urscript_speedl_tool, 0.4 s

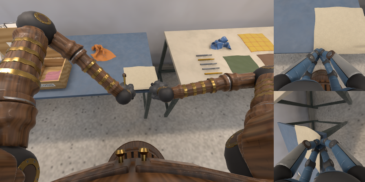R 140 750 472, -3 78 62, -67 44 -59, 0, tips 0 -11 181, 13 2 181, 2 9 183, -9 -1 183. L -78 751 460, -4 79 62, 68 -44 60, 3, tips 0 9 182, 9 -1 183, -3 -13 180, -14 -1 178. Base. Camera 795, 0 86 52, 100 0 0

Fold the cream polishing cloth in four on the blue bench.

speedl(in_tool([-0.003, -0.008, -0.070, -0.16, 0.16, 0.00]), a=5) # right
rq_move(255) # right
set_thumb([0.000, 0.000, 0.000]) # right
set_index([0.000, 0.000, 0.000]) # right
set_middle([0.000, 0.000, 0.000]) # right
set_ring([0.000, 0.000, 0.000]) # right
speedl(in_tool([0.004, 0.009, -0.072, 0.15, -0.16, 0.00]), a=5) # left
rq_move(255) # left
set_thumb([0.000, -0.003, 0.001]) # left
set_index([-0.004, -0.001, -0.002]) # left
set_middle([0.000, 0.005, -0.002]) # left
set_ring([0.004, 0.000, -0.001]) # left
set_base([0.000, 0.000, 0.000])
